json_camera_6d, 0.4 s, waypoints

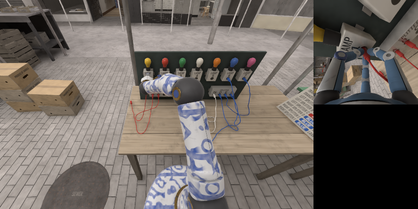R -61 -181 890, -1 -37 93, -1 93 37, 10, tips 0 -13 145, 11 6 145, -12 7 146. Base. Head 0 46. Camera 774, 0 -70 -72
{"arm": {"position": [-0.061, -0.181, 0.890], "rotation": [1.000, 0.009, 0.011, -0.012, 0.931, 0.365], "gripper": 0.010, "thumb": [0.000, -0.013, 0.145], "index": [0.011, 0.006, 0.145], "middle": [-0.012, 0.007, 0.146]}, "base": [0.000, 0.000, 0.000], "head": [0.001, 0.799]}

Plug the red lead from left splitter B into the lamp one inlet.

{"arm": {"position": [-0.061, -0.180, 0.891], "rotation": [1.000, 0.007, 0.011, -0.010, 0.932, 0.363], "gripper": 0.016, "thumb": [0.000, -0.017, 0.145], "index": [0.014, 0.008, 0.145], "middle": [-0.014, 0.008, 0.146]}, "base": [0.000, 0.000, 0.000], "head": [0.001, 0.799]}
